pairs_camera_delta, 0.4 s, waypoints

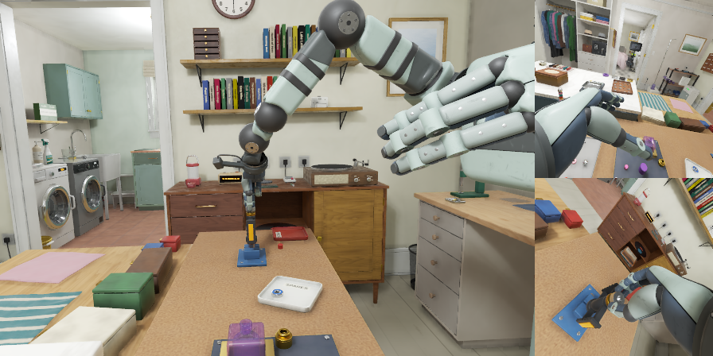R -46 73 855, 2 99 13, -7 -13 99, 18, tips 14 23 104, 20 53 105, 5 54 105, -8 34 52. L 132 -32 253, -41 37 83, 89 -4 46, 81, tips 13 10 103, 18 -89 104, 3 -89 105, -11 -90 102. Base. Camera 338, -2 -99 -14

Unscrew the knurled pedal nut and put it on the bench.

R: position x=+0 y=-2 z=+0 rotation rx=-0.6 ry=-48.9 rz=-6.5 grip=-15 thumb thumb_x=-1 thumb_y=+14 thumb_z=-4 index index_x=-1 index_y=-7 index_z=-2 middle middle_x=+0 middle_y=-8 middle_z=-3 ring ring_x=+0 ring_y=+0 ring_z=-3 | L: position x=+0 y=+0 z=+0 rotation rx=-0.1 ry=+0.0 rz=+0.0
